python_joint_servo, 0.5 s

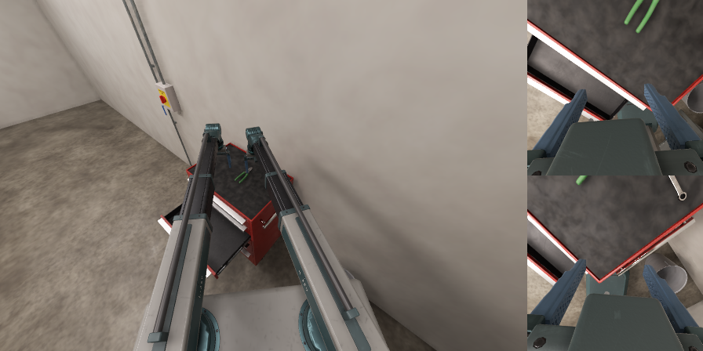R joints -12 138 174 0 -90 12, 749 -26 1211, 0 0 -100, 0 -100 0, 80. L joints -1 139 209 0 -89 -2, 804 164 1211, 1 0 -100, -4 -100 0, 80. Torso joints 961. Camera 43 -6 1913, 68 -6 -73, -9 -100 0
right.servo_j([-0.203, 0.138, 0.174, -0.001, -1.571, 0.203])
right.gripper.move(0.080)
left.servo_j([-0.009, 0.139, 0.209, 0.001, -1.556, -0.033])
left.gripper.move(0.080)
torso.move(0.961)

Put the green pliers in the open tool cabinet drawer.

right.servo_j([-0.126, 0.092, 0.126, 0.000, -1.571, 0.126])
left.servo_j([-0.056, 0.161, 0.229, 0.031, -1.464, -0.263])
